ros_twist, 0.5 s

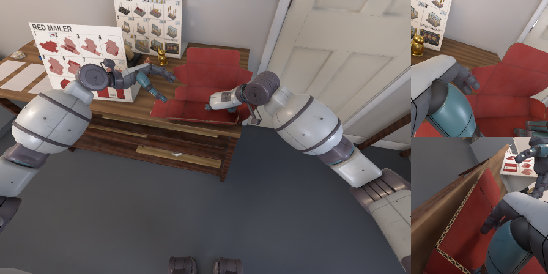R 713 -49 804, 47 -1 -88, 7 100 2, 49, tips 22 10 153, 21 106 154, 8 54 93. L 738 175 901, -9 -81 -58, -100 10 1, 108, tips 22 6 153, 30 -122 154, 6 -122 154. Base. Camera 216 2 1345, 54 2 -84, 3 -100 0

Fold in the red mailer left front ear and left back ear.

right_twist: {linear: {x: 0.000, y: -0.001, z: -0.023}, angular: {x: 0.00, y: 0.00, z: 0.00}}
right_gripper: {position: 0.049}
right_thumb: {thumb_x: 0.000, thumb_y: 0.000, thumb_z: 0.000}
right_index: {index_x: 0.000, index_y: 0.000, index_z: 0.000}
right_middle: {middle_x: 0.000, middle_y: 0.000, middle_z: 0.000}
left_twist: {linear: {x: 0.000, y: 0.000, z: 0.000}, angular: {x: 0.00, y: 0.00, z: 0.00}}
left_gripper: {position: 0.108}
left_thumb: {thumb_x: 0.000, thumb_y: 0.000, thumb_z: 0.000}
left_index: {index_x: 0.000, index_y: 0.000, index_z: 0.000}
left_middle: {middle_x: 0.000, middle_y: 0.000, middle_z: 0.000}
cmd_vel: {linear: {x: 0.000, y: 0.000}, angular: {z: 0.000}}
